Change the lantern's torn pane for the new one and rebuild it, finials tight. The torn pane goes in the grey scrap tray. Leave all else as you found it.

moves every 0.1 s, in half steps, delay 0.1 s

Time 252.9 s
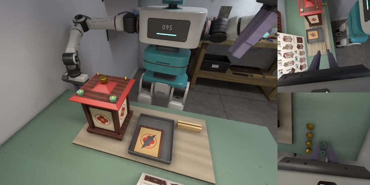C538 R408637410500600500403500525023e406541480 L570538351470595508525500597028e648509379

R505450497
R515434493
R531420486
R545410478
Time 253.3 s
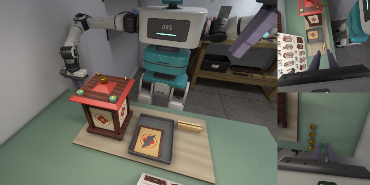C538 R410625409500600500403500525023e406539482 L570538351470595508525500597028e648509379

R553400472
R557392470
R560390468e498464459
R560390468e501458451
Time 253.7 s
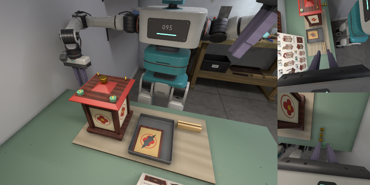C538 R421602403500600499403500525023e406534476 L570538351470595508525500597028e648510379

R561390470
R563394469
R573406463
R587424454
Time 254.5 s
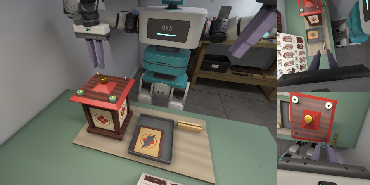C538 R454569386499600501403499525023e413518446 L570538351470595508525500597028e648510379

R607496445
R593498453
R562500467
R534502482
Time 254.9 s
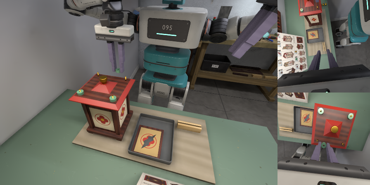C538 R479567374499600501403499525023e427511425 L570538351470595508525500597028e648509379

R515502491
R509502495
hold
hold
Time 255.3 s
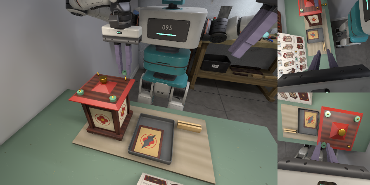C538 R482568372500600500403500525023e429511423 L570538351470595508525500597028e648509379

hold
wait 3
R500504500
R501508502
R501510502
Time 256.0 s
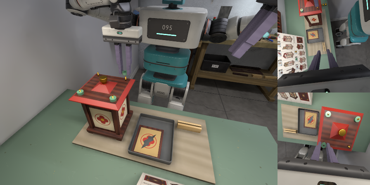C538 R482568372500600500403500525023e429512423 L570538351470595508525500597028e648509379

R500508500
R500508500
R500510500
R500510500
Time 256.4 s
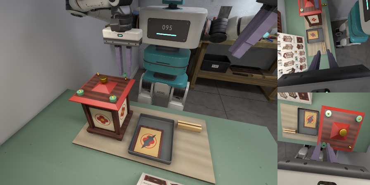C538 R483570372500600500403500525023e428513423 L570538351470595508525500597028e648509379

R500510500
R500510500
R500510500
R500510500
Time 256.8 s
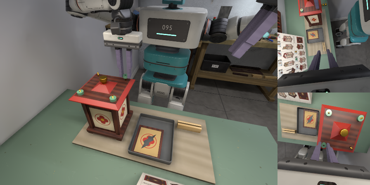C538 R483572372500600500403500525023e428513423 L570538351470595508525500597028e648509379

R498512501
R498512501
R500510500
R500512500
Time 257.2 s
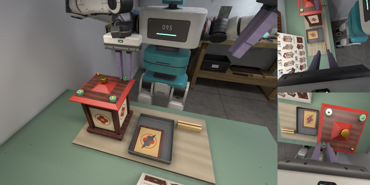C538 R482574372500600500403500525023e428514423 L570538351470595508525500597028e648509379

R500514500500500500513
hold
R499500498500500500500
hold
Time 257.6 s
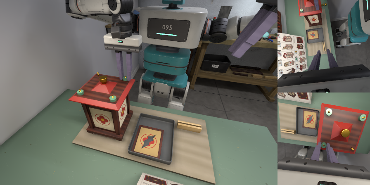C538 R482576372500600500403500525023e427515423 L570538351470595508525500597028e648510379

hold
hold
hold
hold
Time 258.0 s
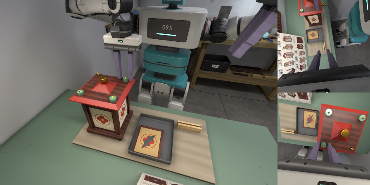C538 R482574372500600499403500525036e427514423 L570538351470595508525500597028e648509379

R500500500500500500481
R500496500
R500492500
R500488500
R501490502
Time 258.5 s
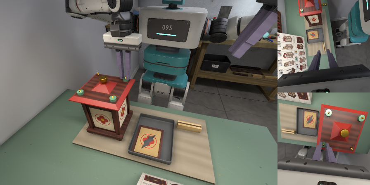C538 R482573372500600499403500525017e428514423 L570538351470595508525500597028e648509379

R501494502
R500498500
hold
hold
hold
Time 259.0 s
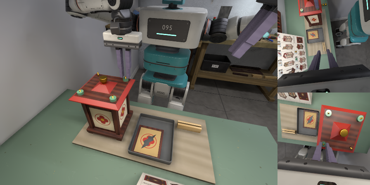C538 R482572372500600499403500525017e428513423 L570538351470595508525500597028e648509379

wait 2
R500486500
R498472501502500499523
R486464508
R469464519
